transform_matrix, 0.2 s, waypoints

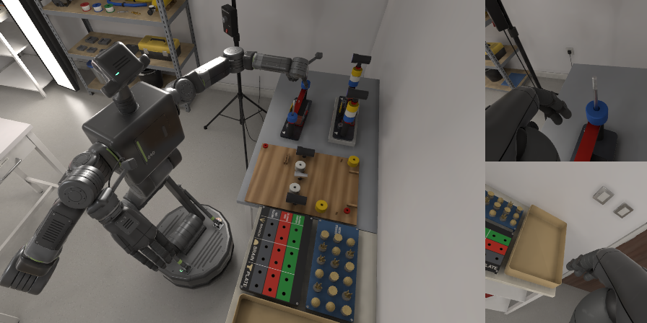R 381 -305 450, 0 0 -100, 100 0 0, 96, tips 15 -12 123, 21 106 124, 4 106 125, -13 107 122, -28 104 102. L 322 732 233, 24 34 -91, 80 -60 -1, 64, tips 15 -7 125, 24 -86 125, 6 -86 125, -10 -40 66, -21 -39 59. Base. Camera 743 -402 1126, -36 50 -79, 84 54 -5
right matrix: 0.002 1.000 0.004 0.381 1.000 -0.002 -0.004 -0.305 -0.004 0.004 -1.000 0.450; gripper: 0.096; thumb: 0.015 -0.012 0.123; index: 0.021 0.106 0.124; middle: 0.004 0.106 0.125; ring: -0.013 0.107 0.122; little: -0.028 0.104 0.102
left matrix: 0.547 0.802 0.241 0.322 0.726 -0.598 0.340 0.732 0.416 -0.011 -0.909 0.233; gripper: 0.064; thumb: 0.015 -0.007 0.125; index: 0.024 -0.086 0.125; middle: 0.006 -0.086 0.125; ring: -0.010 -0.040 0.066; little: -0.021 -0.039 0.059
base: 0.000 0.000 0.000

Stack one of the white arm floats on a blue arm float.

right matrix: 0.002 1.000 0.004 0.381 1.000 -0.002 -0.003 -0.305 -0.003 0.004 -1.000 0.450
left matrix: 0.640 0.711 0.292 0.341 0.645 -0.704 0.297 0.690 0.417 -0.002 -0.909 0.247; thumb: 0.015 -0.008 0.125; middle: 0.006 -0.086 0.126; ring: -0.010 -0.040 0.065
